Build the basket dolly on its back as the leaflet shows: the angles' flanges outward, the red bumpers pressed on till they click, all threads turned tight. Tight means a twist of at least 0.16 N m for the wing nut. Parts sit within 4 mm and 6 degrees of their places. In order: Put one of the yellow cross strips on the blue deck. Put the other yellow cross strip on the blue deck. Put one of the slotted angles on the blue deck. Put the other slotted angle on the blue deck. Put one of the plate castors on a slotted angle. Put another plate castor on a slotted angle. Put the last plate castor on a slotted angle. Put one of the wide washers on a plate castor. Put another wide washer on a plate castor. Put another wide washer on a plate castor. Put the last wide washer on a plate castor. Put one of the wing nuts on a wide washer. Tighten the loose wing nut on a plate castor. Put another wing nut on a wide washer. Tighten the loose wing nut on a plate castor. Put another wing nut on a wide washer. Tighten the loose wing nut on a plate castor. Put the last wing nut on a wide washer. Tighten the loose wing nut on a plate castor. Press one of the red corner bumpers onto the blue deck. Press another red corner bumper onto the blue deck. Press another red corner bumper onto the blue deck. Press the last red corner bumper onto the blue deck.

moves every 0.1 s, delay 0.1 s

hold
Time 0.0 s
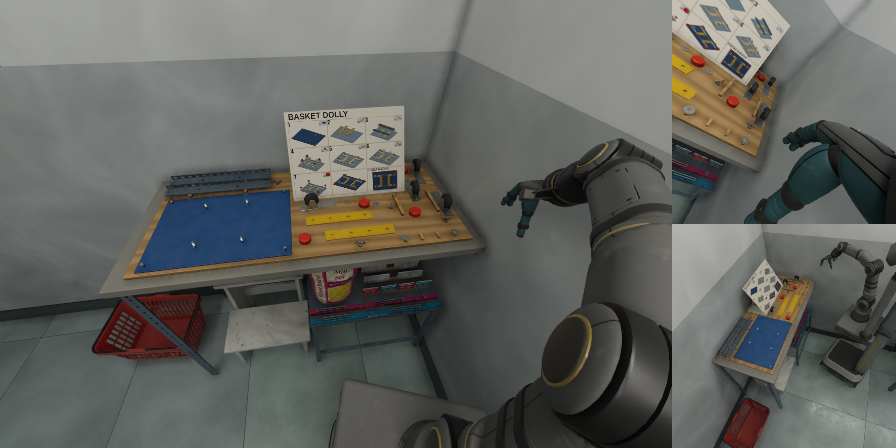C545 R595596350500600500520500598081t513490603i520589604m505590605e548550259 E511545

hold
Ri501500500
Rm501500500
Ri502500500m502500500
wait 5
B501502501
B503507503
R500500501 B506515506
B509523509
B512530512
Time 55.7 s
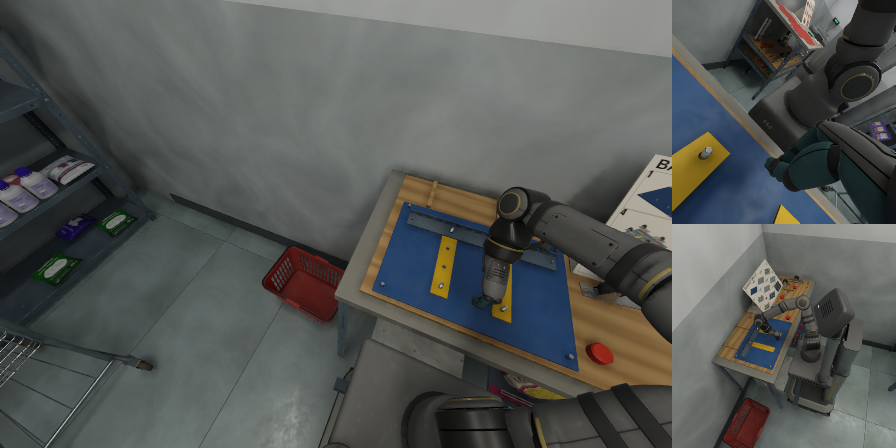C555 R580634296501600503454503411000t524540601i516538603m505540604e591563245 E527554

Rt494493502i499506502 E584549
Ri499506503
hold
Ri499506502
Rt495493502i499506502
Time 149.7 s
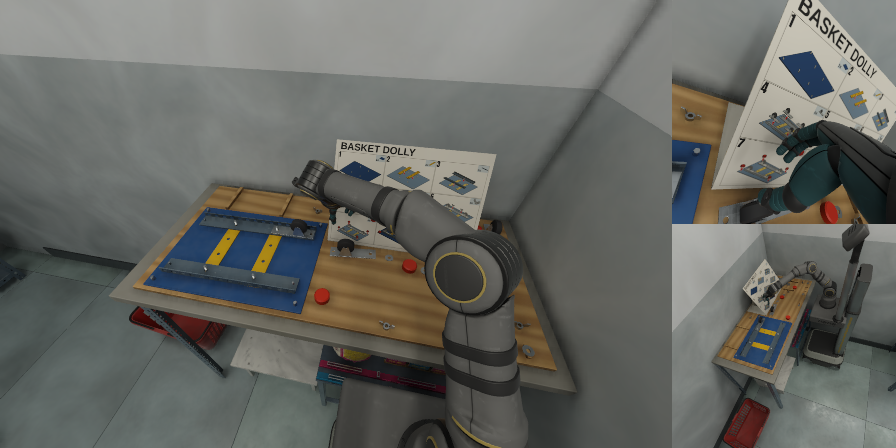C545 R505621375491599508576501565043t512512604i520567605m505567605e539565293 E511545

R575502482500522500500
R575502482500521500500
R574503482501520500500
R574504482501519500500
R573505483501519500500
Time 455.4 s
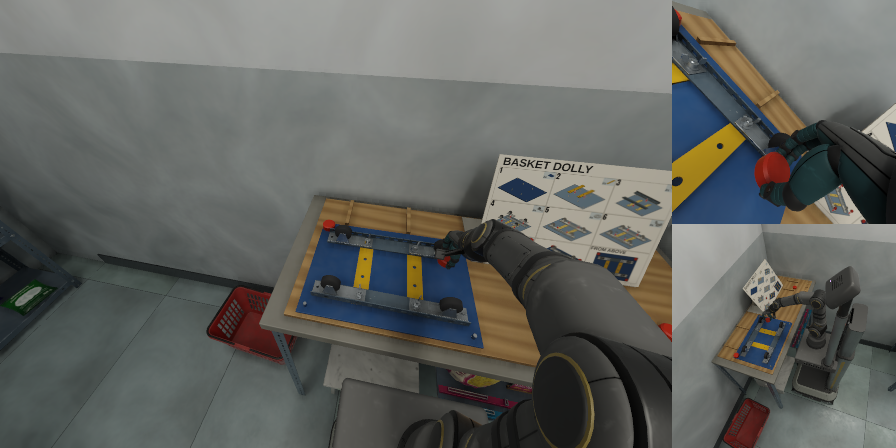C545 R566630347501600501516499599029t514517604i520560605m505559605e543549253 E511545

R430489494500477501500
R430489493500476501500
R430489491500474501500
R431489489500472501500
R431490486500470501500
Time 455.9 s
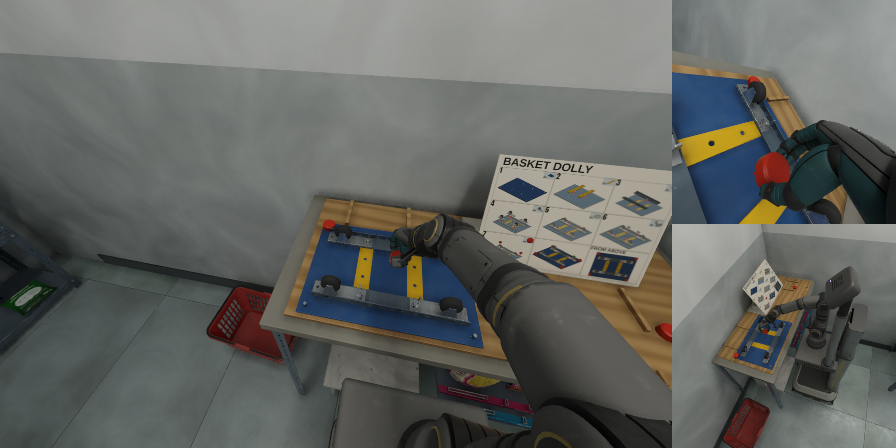C545 R534625344500600501480499598029t514517604i520560605m505559605e539549246 E511545

R431492485500469501500
R431494482500466501500t503537484
R433498480500463501500
R434504477500460502500
R438513476500457502500
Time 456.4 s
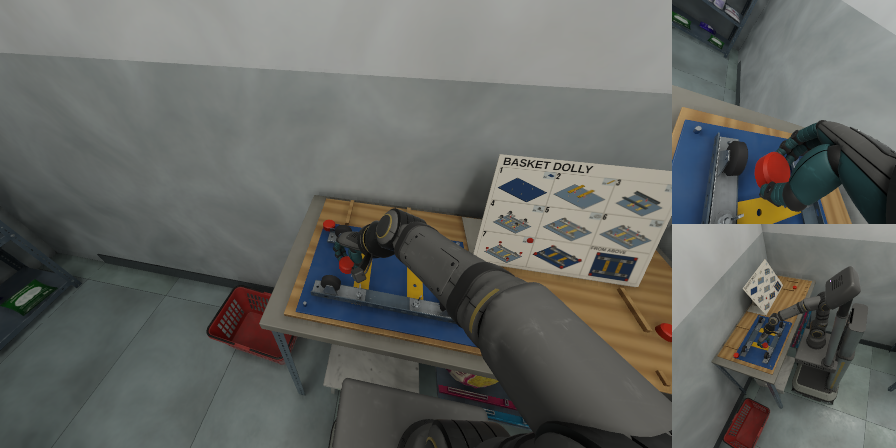C545 R502622337499600501435499576029t513517604i520560605m505559605e540549247 E511545

R447528477500458502500
R459541481500461502500
R475546487500472501500
R489540494500483501500
R497525498
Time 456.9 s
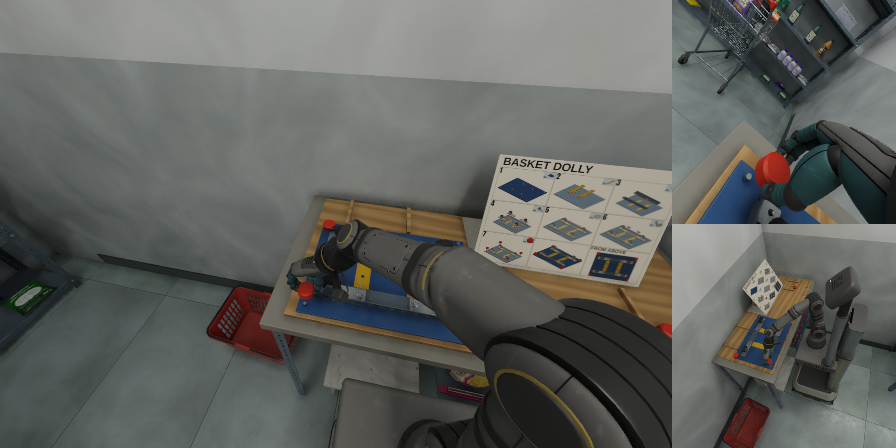C545 R480635327497600500404497526029t513517604i520560605m505559605e538550262 E511545

R501511500t503534487i498480494m499483493
Rt502527492i498484496m500486495
hold
R501500501
R501501501
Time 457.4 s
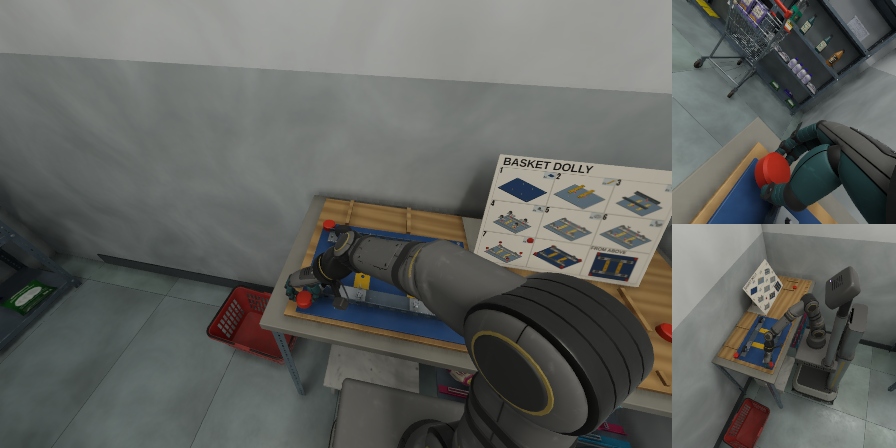C545 R479641326497600500402497520030t512517604i520560605m505559605e538551267 E511545

R501505501501500501500
R501509500
R501511500501500501500
R501509500
R501506500
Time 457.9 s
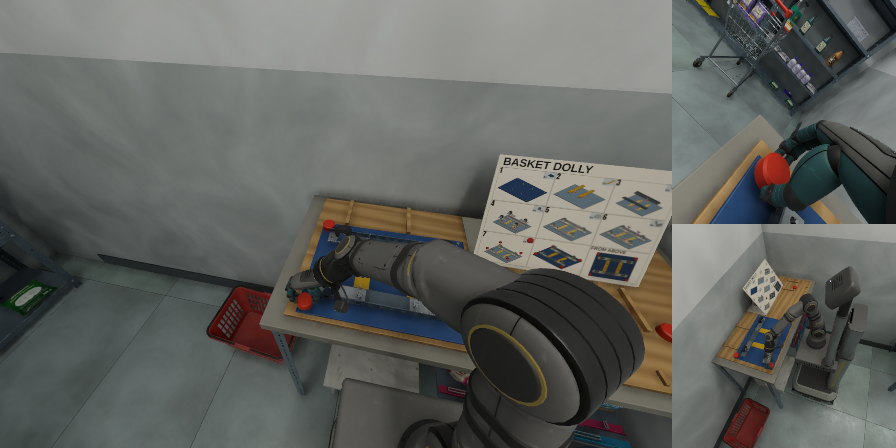C545 R479644326496600501402496520030t512516604i520559605m505559605e538552269 E511545

R502504500
hold
hold
Rt504531489i497482495m499485494
Rt505535487i497480494m499483493
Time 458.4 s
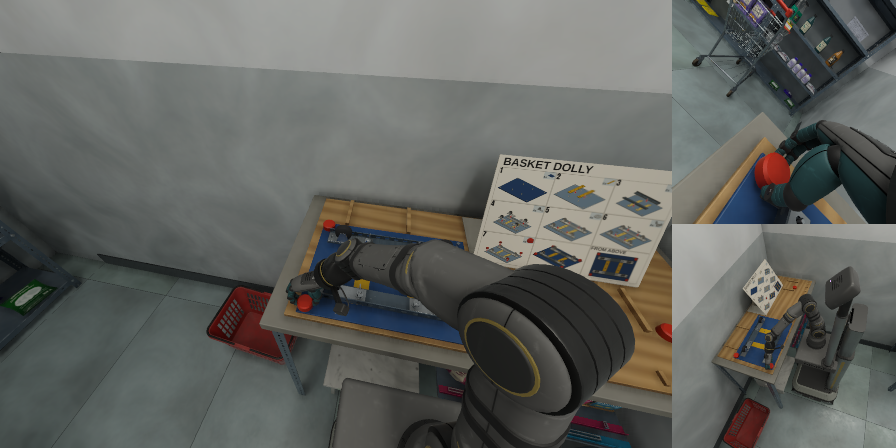C545 R479646326496600501402496520030t512517604i520559605m505559605e538552270 E511545

Rt505538484i497478492m499481491
R501500501t506543479i497475490m500478489
R501505501t505540482i497476491m500480490
R501510500t506541481m499479490
R501513499t508545476i495474490m497476488
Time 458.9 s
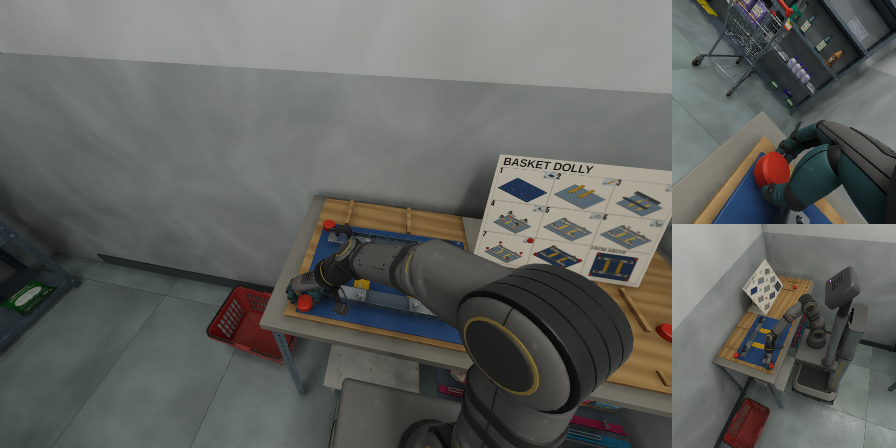C545 R479646327496600501402496520029t511517604i521559605m508559605e538552270 E511545

R502515500t507541480i496477491m498479490
R501518500t507545476i498474490m500477489
R501519502t507548471i501471488m503476488
R501519500t507550469i498470487m501475487
R501518500
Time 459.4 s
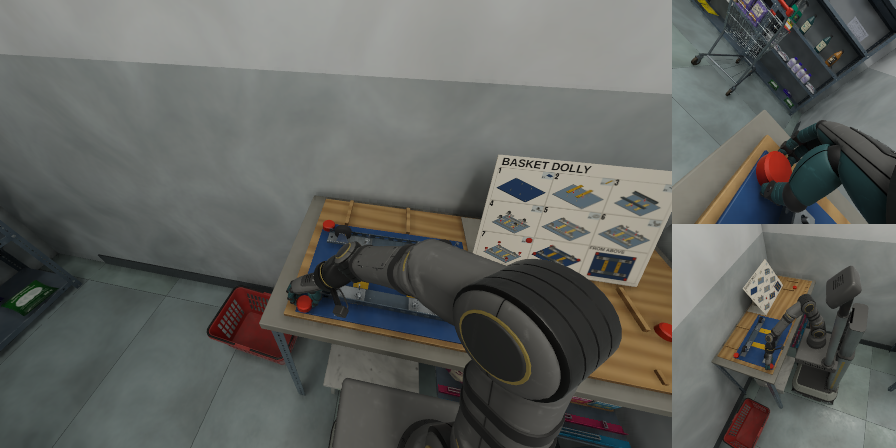C545 R479648327495600502402495520028t514518604i518560605m503558604e537553272 E511545

R500512501
R499501502500500500500t506548470
hold
hold
hold
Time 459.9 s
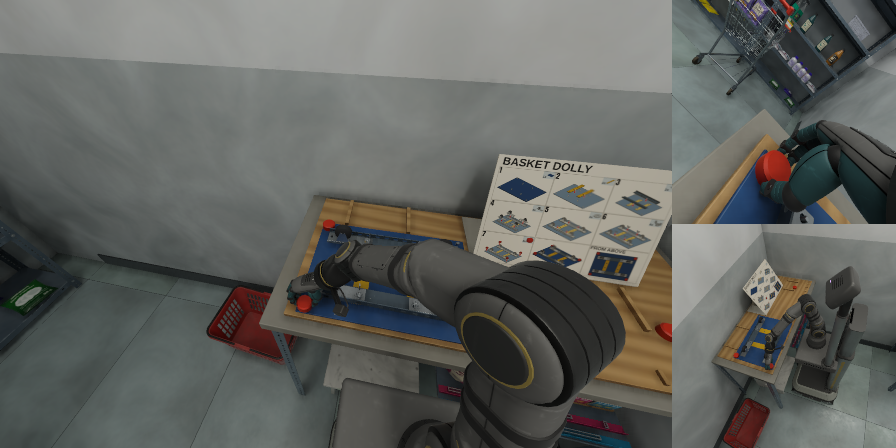C545 R479647327496600502402496520028t515518604i520560605m503557604e537552271 E511545

hold
R500501501
hold
R501500500
R501499500
R500497500499499500500
R500496499
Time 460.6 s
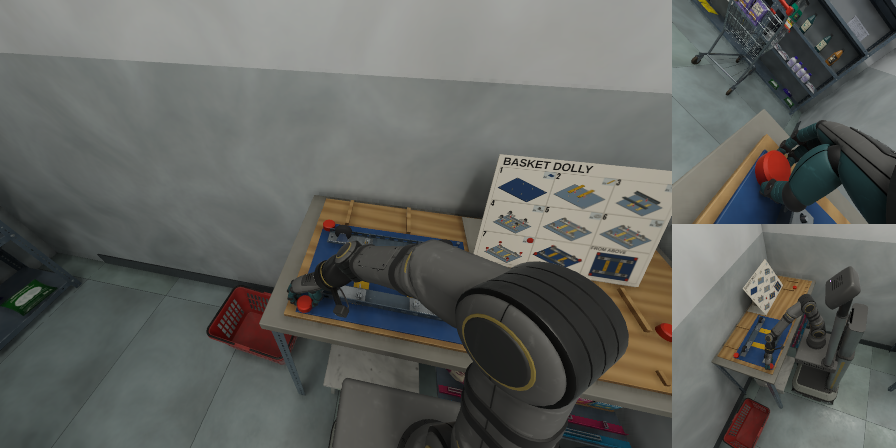C545 R479647327496600502402496521028t515519604i520561605m503557605e537552270 E511545

hold
hold
Rt506549471i497471489m501476487
R500498499t502527491i498485496m501488495
R500499500t500499500i501500500m500499500
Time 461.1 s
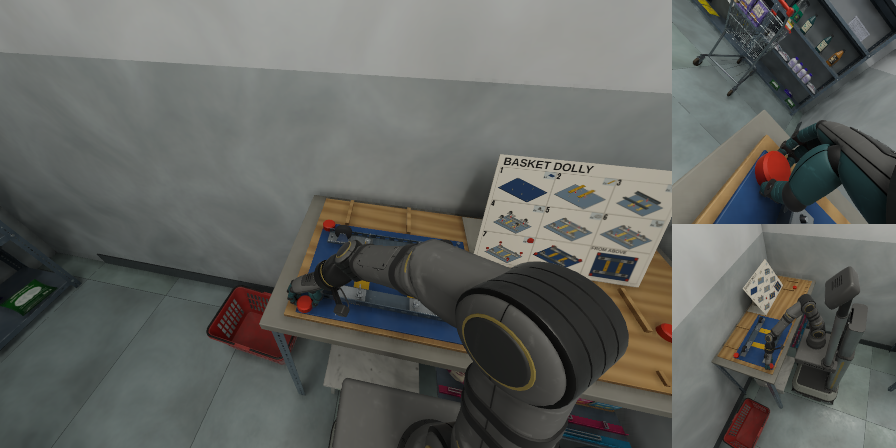C545 R479647326496600501402496520028t515518604i518561605m503558605e537552270 E511545

R500500500i501501500m500501500
R501500500t500499500i501502500m500502500
Ri500502500m500502500
R501498500t500499500i500503500m500503500
R501489500500503500500t499492500i500508500m501510500
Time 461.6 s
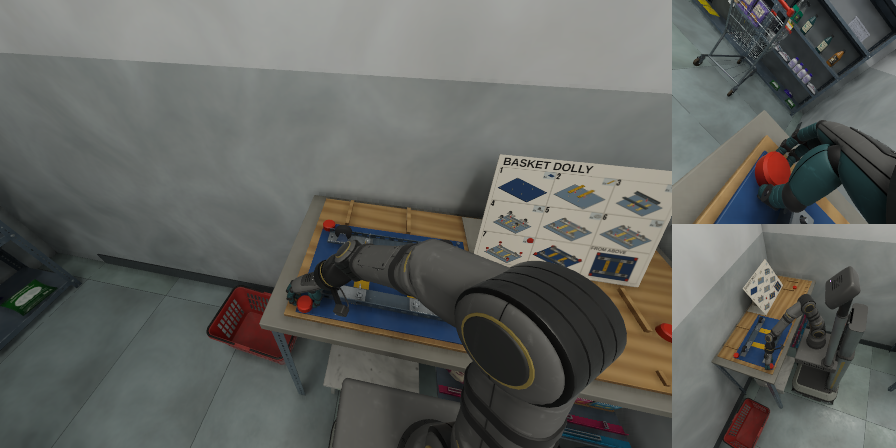C545 R479647327496600501402496520035t514515604i520563605m503560605e537552271 E511545

R503478501500508500500t499489500i500509500m502512500
R511468503500521500500t499492500i500505500m502508500
R521462506500534501500t499498500i500501500m501502500
R537460510500542501500t499502500m501500500
R551461513501544501500
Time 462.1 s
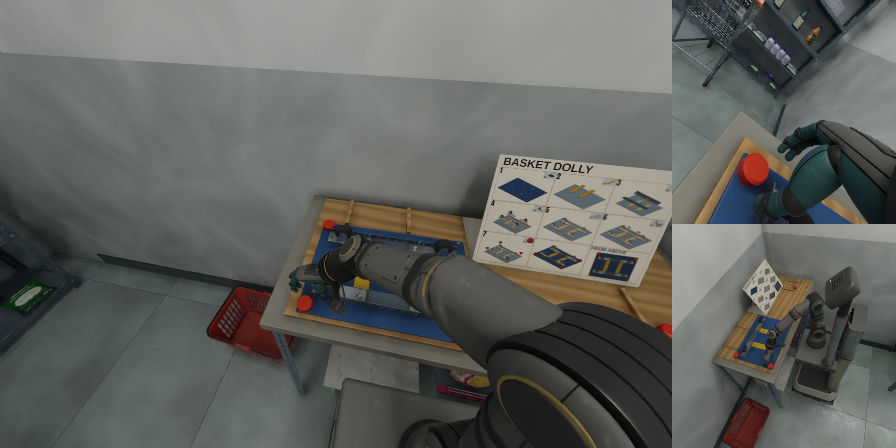C545 R484635328496600502412496547052t513506604i520571605m505571605e539550259 E511545

R562465514501541501500
R566469514501538501500
R569474513500534500500
R571477513500531500500
R572480512500529500500
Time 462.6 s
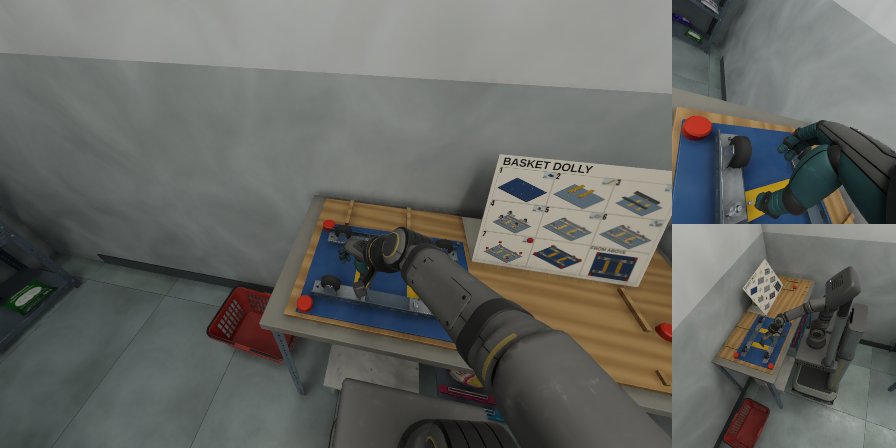C545 R511621334497600506454493589050t513508604i520571605m505571605e539550237 E511545

R573482510501528499500
R573483508501526499500
R574484507500525499500
R575486506500524500500
R575488505500524500500
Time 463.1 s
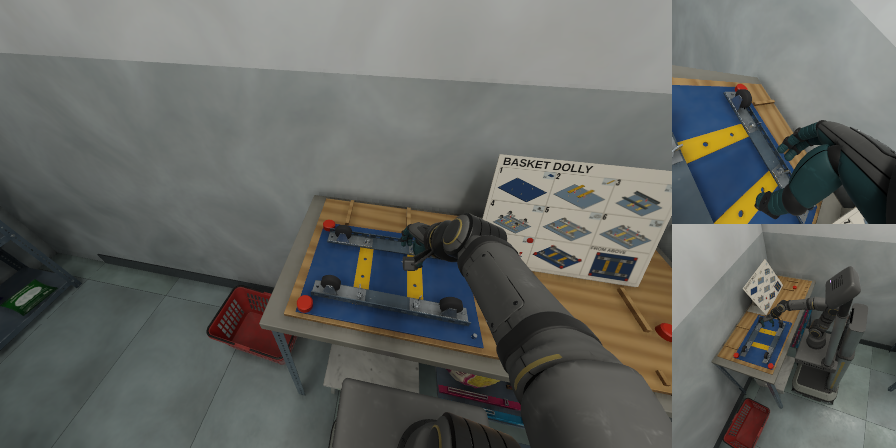C545 R543613338499600508494492600050t512508604i520571605m505571605e535552233 E511545

R575489503500523499500
R575490502500522499500
R576492500500522499500
R576493499500521499500
R575494497500521499500
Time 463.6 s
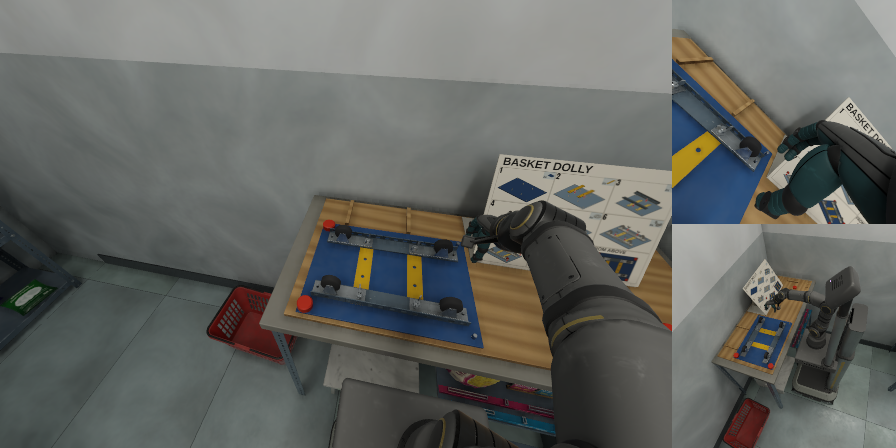C545 R577608338502600508529492595050t512508604i520571605m505571605e535550240 E511545

R575495496501520499500
R575497494501520499500
R575498492501520499500
R575500491500519499500
R574501489500519499500
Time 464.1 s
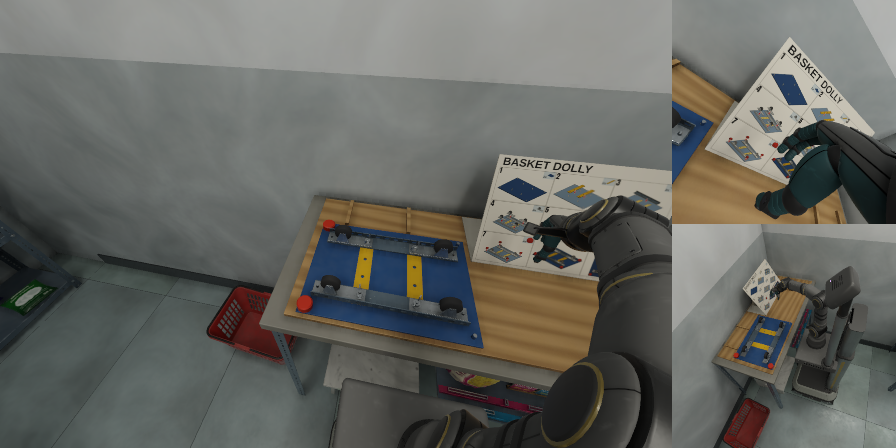C545 R610606335505600508557491582050t512508604i520571605m505571605e542549250 E511545

R574503487500519499500
R573504486500519499500
R572507484500518499500
R572509482500518499500
R571512480501518498500e538515519
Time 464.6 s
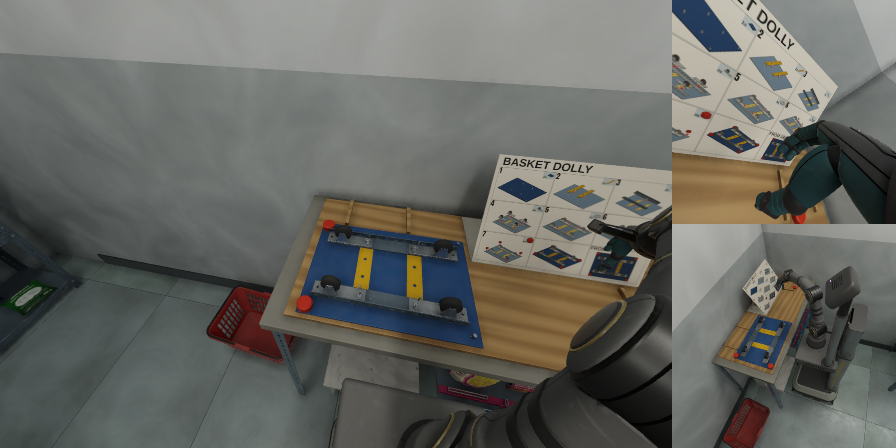C545 R643608329507600506578491562050t512508604i520571605m505571605e556551262 E511545

R570515478501518498500
R568520476501518499500
R565524475500518499500
R561531474500518499500
R556537474500518499500
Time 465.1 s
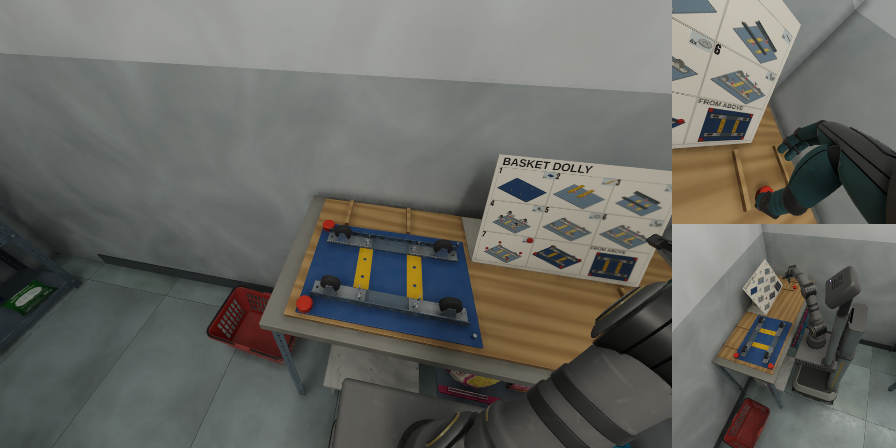C545 R673616318510599504592489538050t512508604i520571605m505571605e574560270 E511545

R547547477500517499500
R536552481500515498500
R521550488500511498500
R510540495500506499500
R502525499
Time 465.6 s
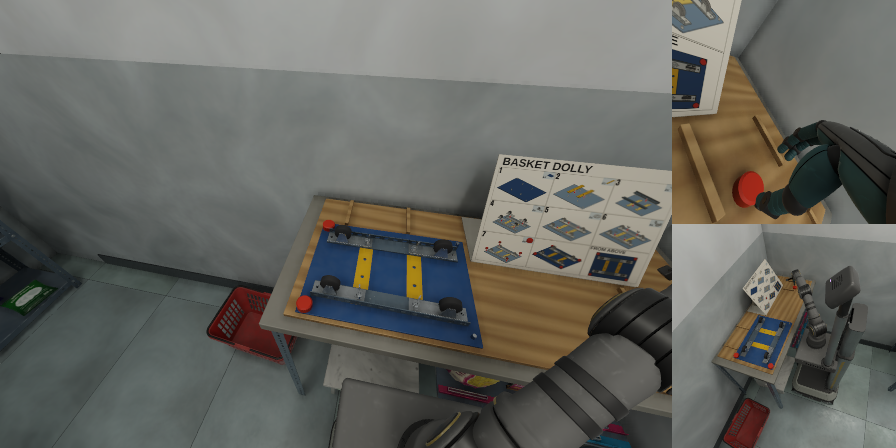C545 R691636308512599502598488516050t512508604i520571605m505571605e587574276 E511545

R500511500500501500500
hold
hold
R500510500
R500518499
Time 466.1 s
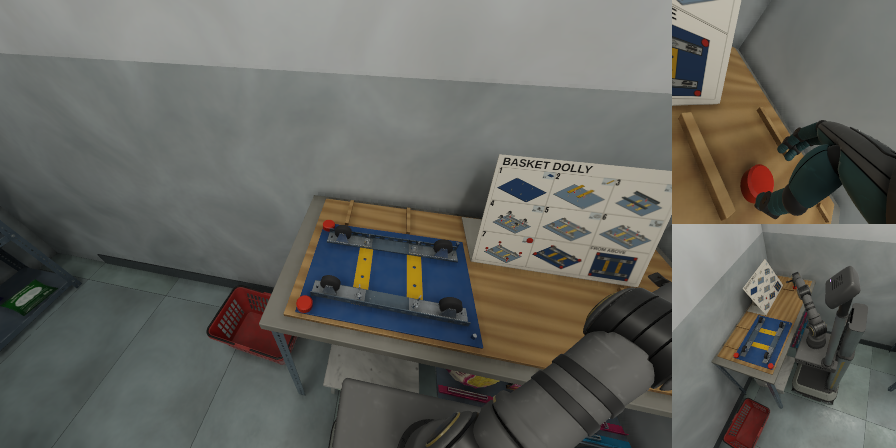C545 R691641308512599502598488515050t512508604i520571605m505571605e588576278 E511545

R499521499
R499516499
R499509500
R500504500
hold
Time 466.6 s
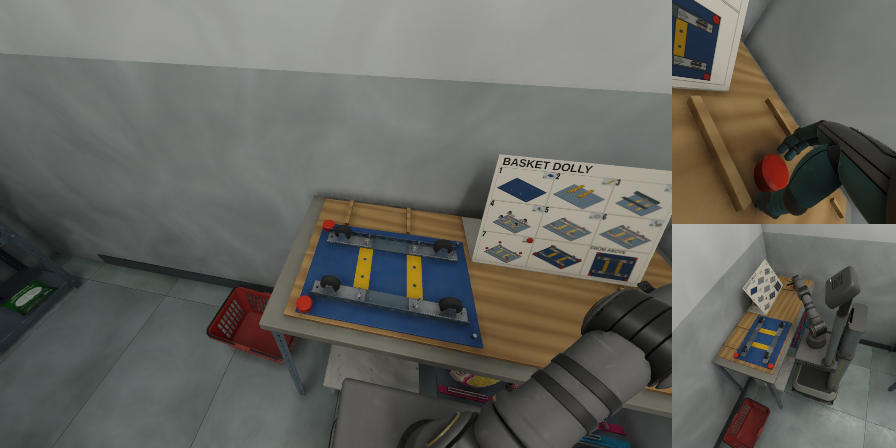C545 R691648308512599502598488515050t512508604i520571605m505571605e589578279 E511545

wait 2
Rt500506500i500495500m500495500
hold
Rm500495500
Rt500504500i500495500m500495500
Rt500504500i500495500m500495500
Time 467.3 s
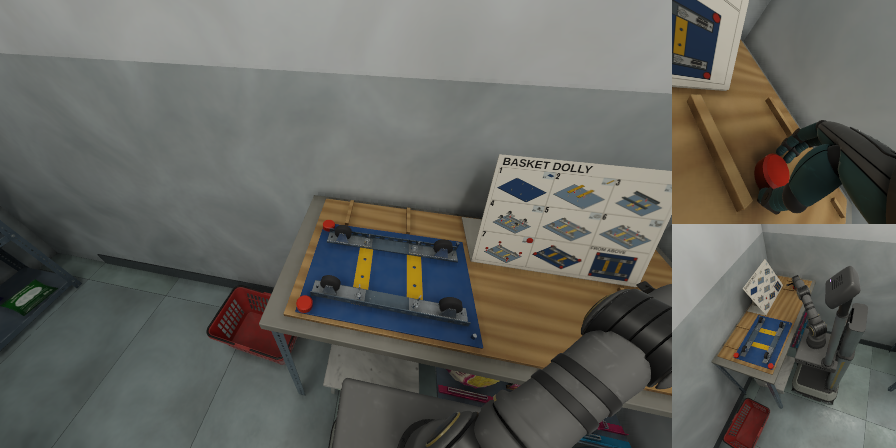C545 R691648308512599502598488515041t513513604i520566606m505566605e589579279 E511545

Rt500504500i500495500m500495500
Rt500499500i500499500m500498500
Rt501514498i500493499m500494498
Rt503529491i499486496m499487495
Rt504539485i498480494m499482493
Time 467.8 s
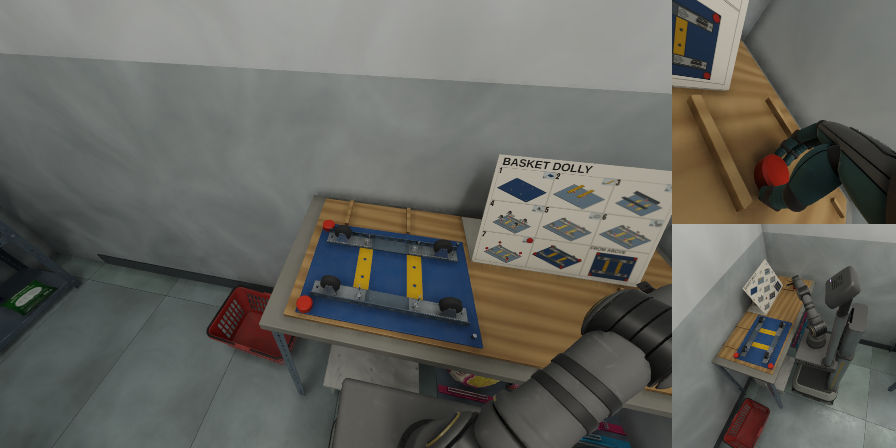C545 R691648308512599502598488515033t513516604i520562606m505561605e589579279 E511545

hold
Rt504537484i497479493m500480492
Rt504537484
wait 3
R500493501
R499484501
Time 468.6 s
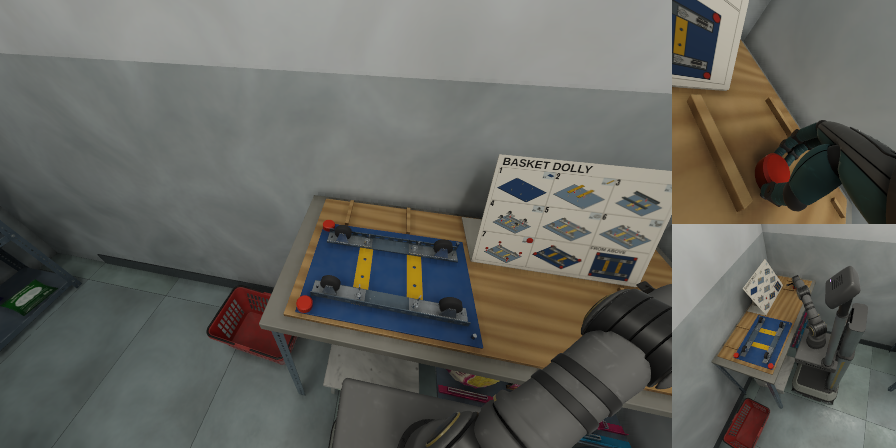C545 R691648308512599502598488515031t513518604i521561605m505561605e589579279 E511545

R492470501500499500500
R482460500500498500500
R467457501500496500500
R454459503500494500500
R444465507500493500500
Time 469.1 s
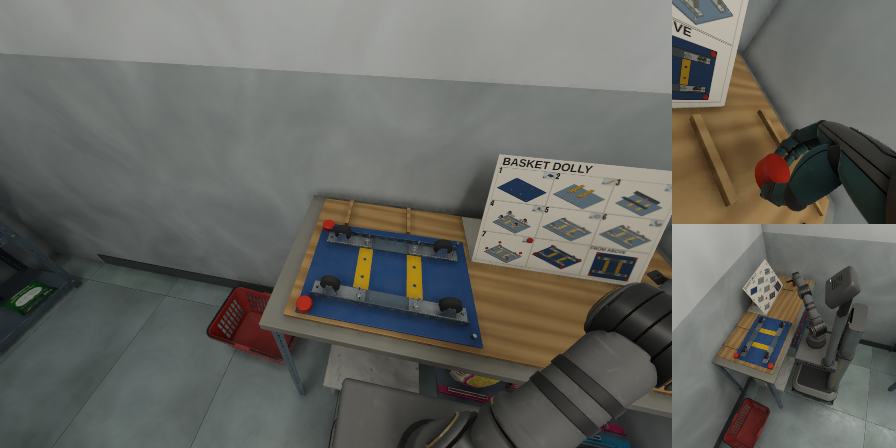C545 R685635308512599502598488517031t513518604i521561605m505561605e583570276 E511545

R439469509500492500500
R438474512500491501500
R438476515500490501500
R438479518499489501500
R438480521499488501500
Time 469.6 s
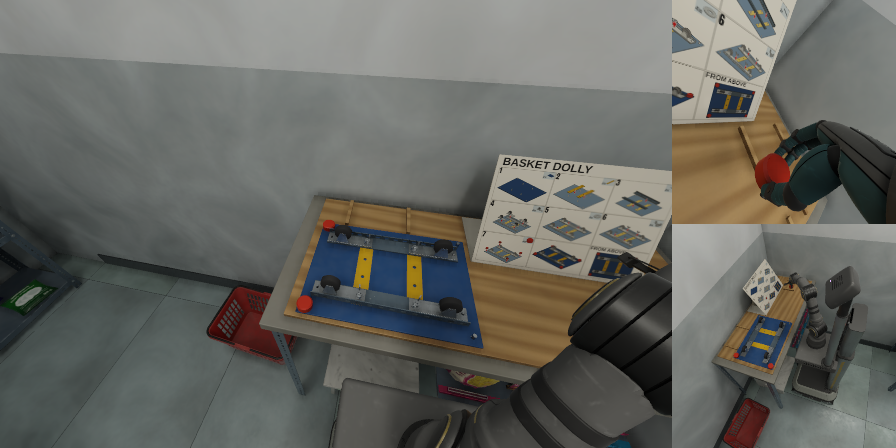C545 R659621312512599504595487529031t513518604i521561605m505561605e562554268 E511545

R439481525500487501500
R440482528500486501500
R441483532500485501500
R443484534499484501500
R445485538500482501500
